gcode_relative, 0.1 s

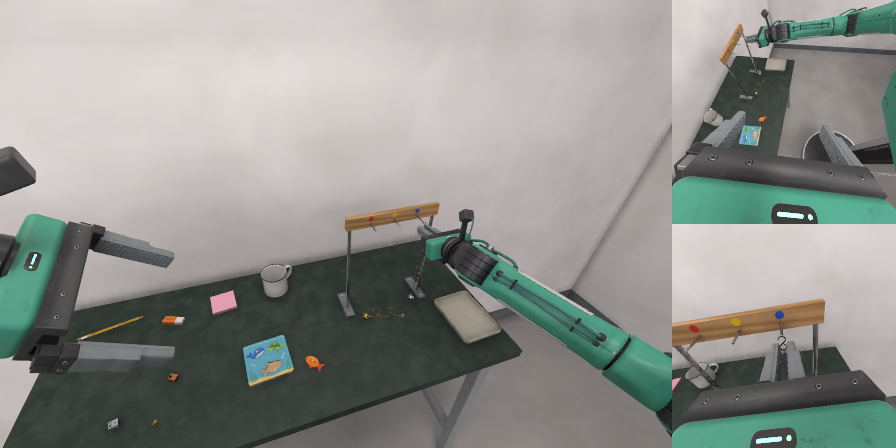R 721 -464 313, 97 -1 -22, -1 -100 2, 10. L 405 83 555, 17 -73 -66, -98 -5 -19, 110. Camera 140 -28 804, 79 -25 -57, -30 -95 0

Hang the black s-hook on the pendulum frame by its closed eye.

T1 G91 G1 X-0.2 Y7.4 Z-0.2 A-0.1 B-0.2 C0.0 S7.4
